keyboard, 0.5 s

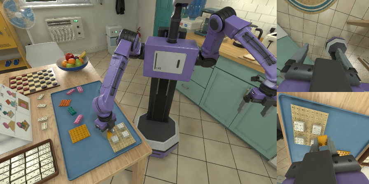R -141 644 460, -1 100 0, -59 0 -81, 30. L 558 480 477, 0 100 0, -98 0 18, 94. Base. Camera 720, 2 62 78, 100 -3 0

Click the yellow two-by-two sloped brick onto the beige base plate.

R> d47 f10 s9 e13 x11
